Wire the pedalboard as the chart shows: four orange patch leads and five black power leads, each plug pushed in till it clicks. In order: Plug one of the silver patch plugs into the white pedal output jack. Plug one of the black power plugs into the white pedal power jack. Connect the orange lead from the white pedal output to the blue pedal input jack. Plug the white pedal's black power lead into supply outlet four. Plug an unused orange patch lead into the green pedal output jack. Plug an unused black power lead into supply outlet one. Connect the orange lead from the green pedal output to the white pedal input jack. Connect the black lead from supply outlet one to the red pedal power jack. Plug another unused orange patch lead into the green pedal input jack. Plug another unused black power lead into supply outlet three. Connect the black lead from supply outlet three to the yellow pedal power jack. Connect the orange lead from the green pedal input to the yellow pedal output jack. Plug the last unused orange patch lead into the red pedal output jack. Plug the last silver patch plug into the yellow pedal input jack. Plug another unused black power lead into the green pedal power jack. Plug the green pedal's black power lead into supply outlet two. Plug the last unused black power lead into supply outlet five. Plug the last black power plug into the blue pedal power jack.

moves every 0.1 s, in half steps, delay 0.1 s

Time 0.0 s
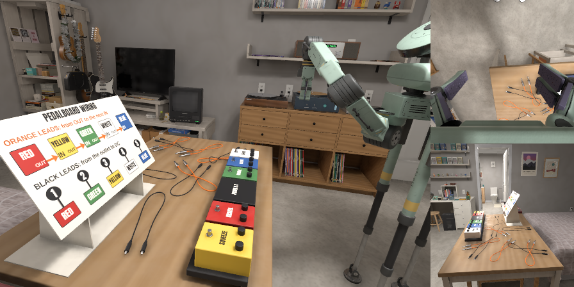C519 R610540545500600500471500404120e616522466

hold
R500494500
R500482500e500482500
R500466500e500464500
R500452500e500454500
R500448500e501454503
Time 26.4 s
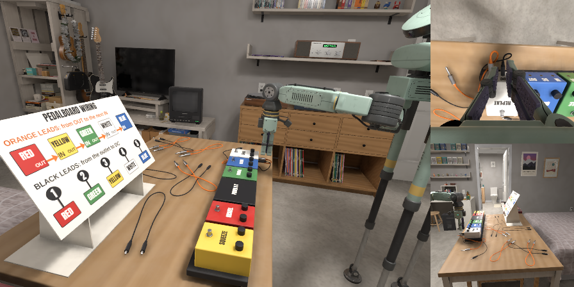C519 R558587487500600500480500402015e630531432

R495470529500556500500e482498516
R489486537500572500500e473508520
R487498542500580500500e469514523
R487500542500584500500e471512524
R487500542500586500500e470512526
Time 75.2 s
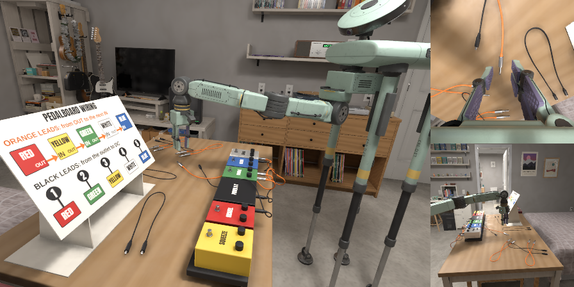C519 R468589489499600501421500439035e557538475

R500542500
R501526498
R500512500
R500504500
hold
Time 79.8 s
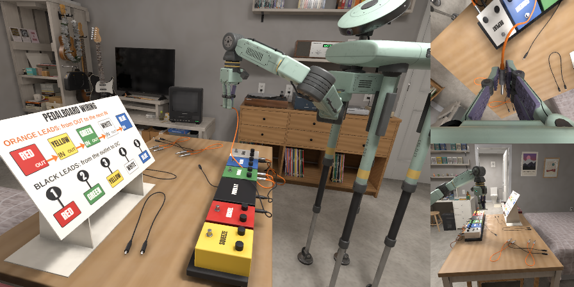C519 R518545502500600500428500431012e584516453

R551504391500492500500e594488451
R551504391498492499500e590494458
R551504391501490498500e581508463
R548504394501492498500e581506469
R548502394498492499500e586488481
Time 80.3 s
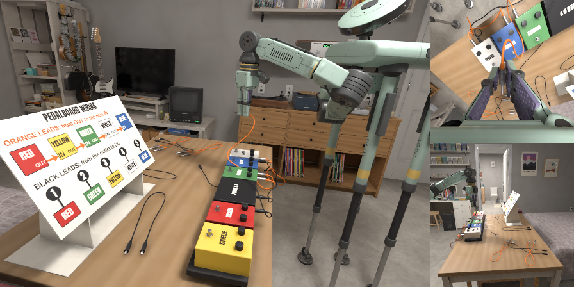C519 R531546474500600501434501425012e607517441

R551502391498492499500e583492484
R550504393500492500500e571508485
R551504391500492500500e564516486
R550504393498492499500e564500495
R549502395498492499500e561486502
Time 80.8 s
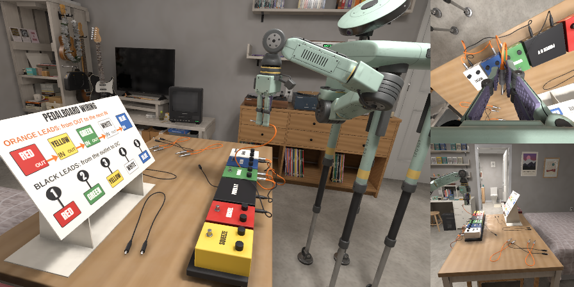C519 R545547445500600501439501421012e628518436

R549502395498492499500e552492502
R549504395498492499500e542504500
R550504393498492499500e534510498
R551504391498492499500e528512498
R550504393498492499500e519510498
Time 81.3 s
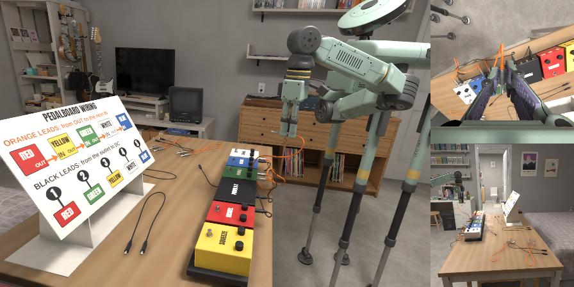C519 R559548417500600501445501416012e640518436

R549504395498492499500e512506499
R548502394498492499500e504504500
R548502394497492501500e496504498
R548504394497492501500e488504497
R544506406498492499500e481504498
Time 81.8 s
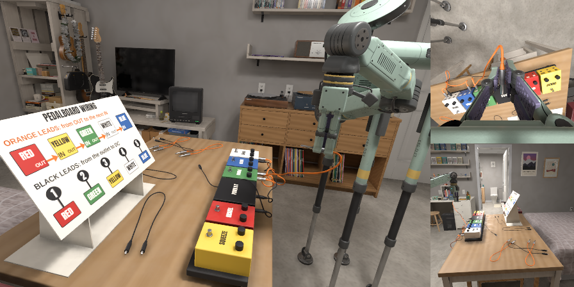C519 R572549388500600501452501413012e642520435

R539508426498492499500e483502499
R529516467496492498500
R513522515498492499500
R500530562498492499500
R491534593500492500500e570512506
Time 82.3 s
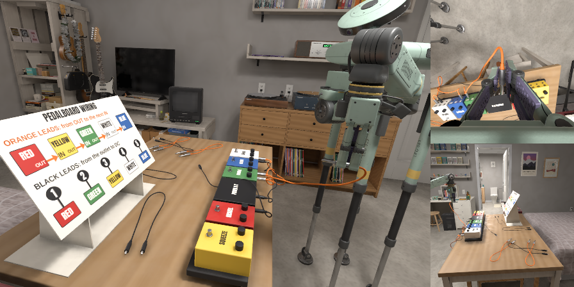C519 R580553379500600500458500409012e643522434

R488536609502492501500e567490516
R488538614502492501500e556486517
R488540614504492502500e545500512
R487538613504492502500e534506507
R487538613504492500500e524506505
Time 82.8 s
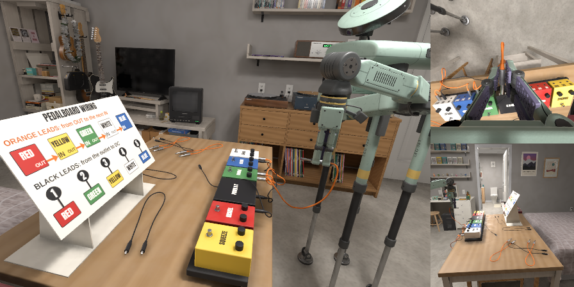C519 R577563408500600499465499406012e659522438

R487538611503492499500e516506503
R487540613502492501500e510504502
R487538613502492501500e504500502
R487538613503492499500e492510494
R488538614503490499500e485518489
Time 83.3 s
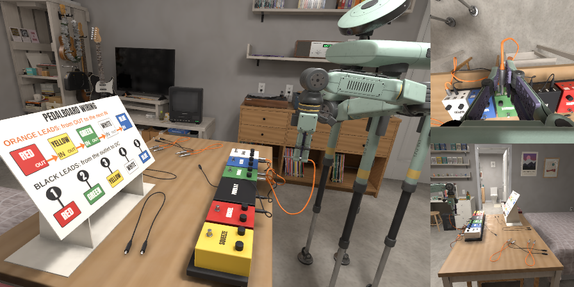C519 R574574437500600499472499404012e664522439

R487538613502492501500e476510489
R487538613502492501500e469500490
R486540609503492499500e459494489
R486540600503492499500e451492490
R481544582502494501500e448498489
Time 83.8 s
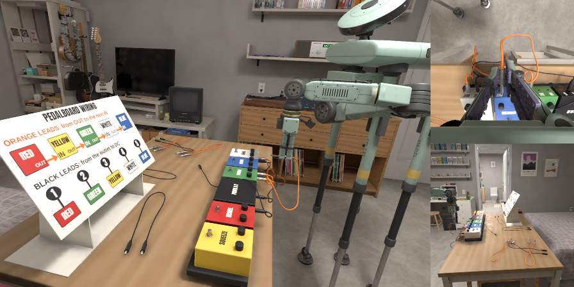C519 R571584466501600499480499402012e657523436

R480548557e452506489
R477550531
R477546516
R483534508
R488522503
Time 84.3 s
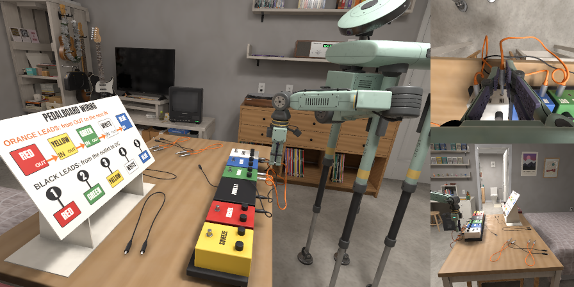C519 R566597477501600500482500402012e644525434

R494510499
hold
hold
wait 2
R497500501
R492500503
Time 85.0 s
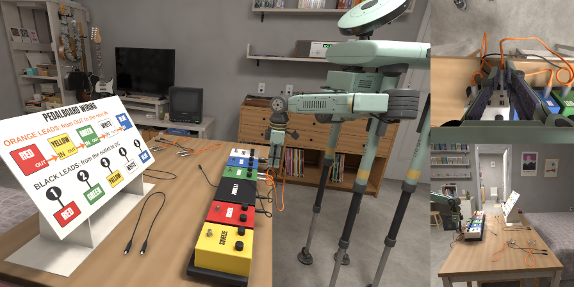C519 R564599478500600500482500402012e642527433

R485500504
R480500504
R476500504
R471498504
R473500505e471496502
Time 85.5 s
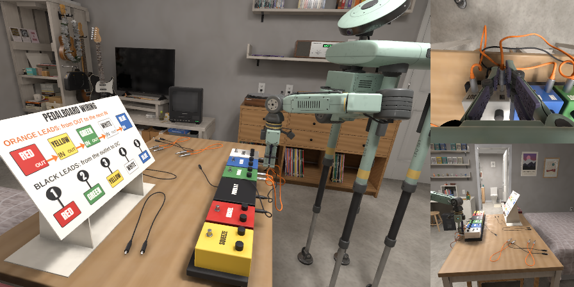C519 R560599479501600500482500402012e637527433

R471500506e470490503
R468500507e473498501
R471498504e482500500
Re491500500
hold
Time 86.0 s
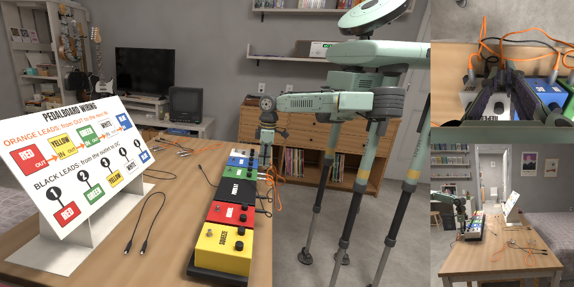C519 R555599479502600500482500402012e631526433

hold
hold
R496498500
R500498500500500504510
R500498500501500503506
hold
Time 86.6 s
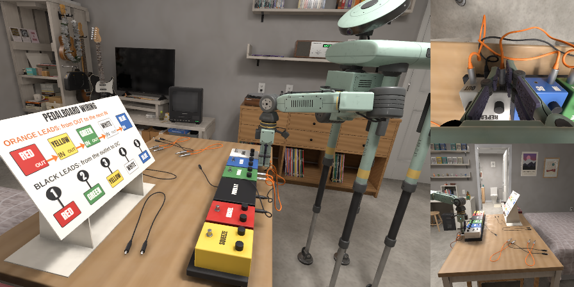C519 R555599479500600500482500402017e631526433

hold
hold
R503490499
R503474499
R505452498
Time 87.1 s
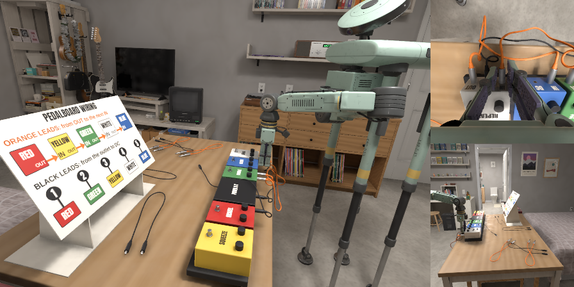C519 R556597479500600500482500402018e632526433

R501438498500502500500
R484438501500510500500e489474510
R460450505500520500517e463480509
R430470509500534500500e428496508
R404486512500544500500e403508509
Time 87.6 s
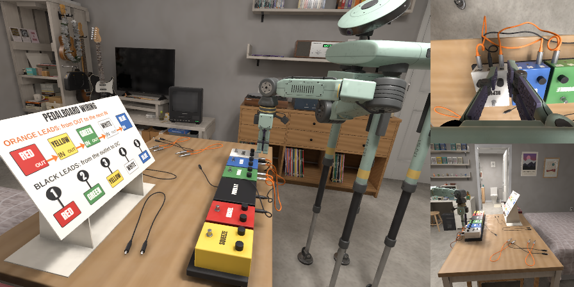C519 R550583480500600500471500404021e631521435

R391498515500550500500e391516515
R382500515499552502500e390520521
R385500514499552502500e394524528
R382500515501554503500e397520536
R385502514501552503500e403520541
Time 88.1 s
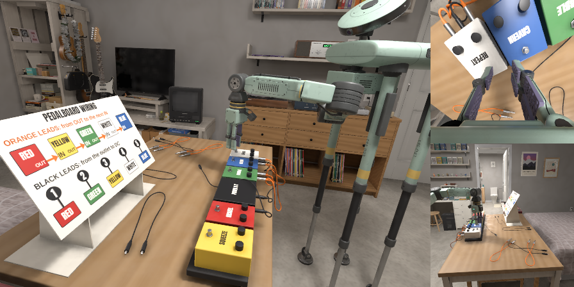C519 R520581483500600501431501428035e603525439

R386502513501550503500e406518549
R392508513499548502500
R401514513498544504500
R428528508498534504500
R454544505498522504500
